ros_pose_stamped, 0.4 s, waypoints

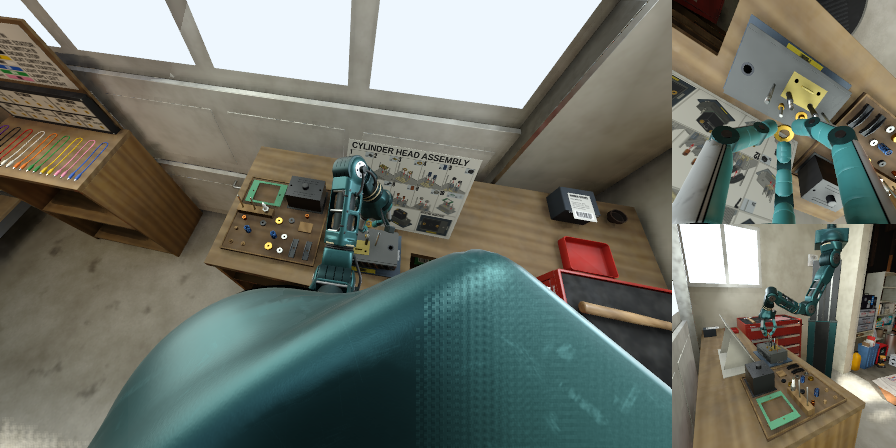R 308 -360 1030, 0 0 -100, 74 68 1, 21, tips 0 -18 152, 17 10 152, -16 9 152. Base. Head -39 61. Camera 80 -42 1714, 37 -30 -88, -63 -77 0
pose: {position: {x: 0.3081, y: -0.3602, z: 1.0296}, orientation: {x: 0.402, y: 0.915, z: 0.003, w: 0.001}}
gripper: {position: 0.0209}
thumb: {thumb_x: 0.0000, thumb_y: -0.0181, thumb_z: 0.1522}
index: {index_x: 0.0167, index_y: 0.0097, index_z: 0.1520}
middle: {middle_x: -0.0163, middle_y: 0.0094, middle_z: 0.1521}
base: {forward: 0.0000, left: 0.0000, turn_left: 0.000}
head: {pan: -0.687, tilt: 1.070}

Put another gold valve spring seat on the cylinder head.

pose: {position: {x: 0.3036, y: -0.3659, z: 1.0194}, orientation: {x: 0.450, y: 0.893, z: -0.001, w: 0.000}}
gripper: {position: 0.0066}
thumb: {thumb_x: 0.0000, thumb_y: -0.0155, thumb_z: 0.1511}
index: {index_x: 0.0143, index_y: 0.0080, index_z: 0.1508}
middle: {middle_x: -0.0137, middle_y: 0.0076, middle_z: 0.1508}
head: {pan: -0.676, tilt: 1.070}
